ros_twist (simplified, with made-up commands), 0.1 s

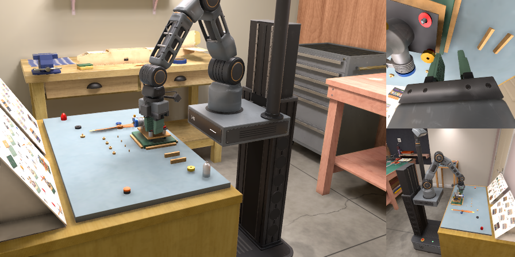R 420 127 97, -1 0 -100, -41 91 0, 31. Base. Camera 853 1284 550, -42 -84 -34, -90 44 2

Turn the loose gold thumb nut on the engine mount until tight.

twist: {linear: {x: -0.116, y: -0.034, z: 0.000}, angular: {x: 0.00, y: 0.00, z: 0.00}}
gripper: {position: 0.031}
cmd_vel: {linear: {x: 0.001, y: 0.000}, angular: {z: -0.01}}
